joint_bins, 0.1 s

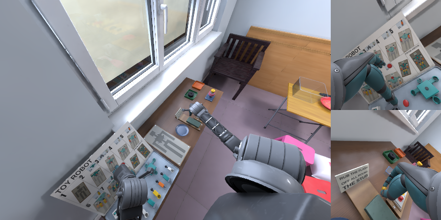R joints -23 24 29 106 3 -71 54, 331 -612 58, -1 0 -100, 37 -93 -1, 4, tips 15 33 124, 16 57 125, 7 45 64, -10 42 58. L joints 15 10 -55 122 -13 -100 53, 389 -17 179, 0 0 -100, -100 0 0, 96, tips 15 12 123, 21 -106 124, 4 -106 125, -13 -107 122. Torso joints 357. Base. Camera 202 -61 813, 34 -49 -80, -82 -57 0

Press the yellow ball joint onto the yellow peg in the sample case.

120 130 136 126 139 137 118 0 128 128 128 128 128 128 128 128 128 128 128 128 128 128 128 128 128 128 128 255 128 128 128 128 128 128 128 128 128 128 128 128 128 128 128 128
